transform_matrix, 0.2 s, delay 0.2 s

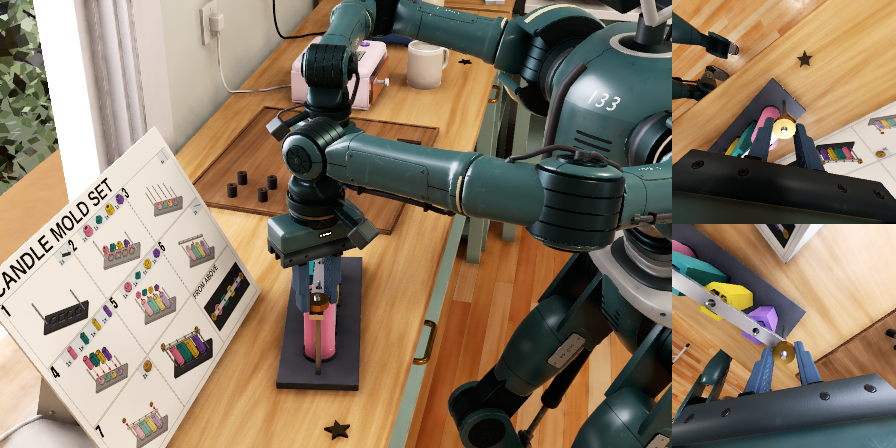R 457 -116 137, 0 1 -100, 53 -85 -1, 30. L 535 142 140, 0 0 -100, 97 25 0, 29. Base. Camera 733 1017 786, -21 -83 -51, -97 24 0
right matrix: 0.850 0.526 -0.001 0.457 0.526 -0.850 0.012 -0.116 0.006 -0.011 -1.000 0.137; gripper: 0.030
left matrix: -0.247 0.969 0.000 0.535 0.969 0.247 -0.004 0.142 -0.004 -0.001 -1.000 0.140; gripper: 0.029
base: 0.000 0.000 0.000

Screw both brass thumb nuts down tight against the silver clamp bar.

right matrix: 0.984 0.176 -0.004 0.458 0.176 -0.984 0.013 -0.117 -0.002 -0.014 -1.000 0.137; gripper: 0.018
left matrix: 0.118 0.993 0.008 0.537 0.993 -0.118 -0.005 0.143 -0.004 0.008 -1.000 0.140; gripper: 0.020
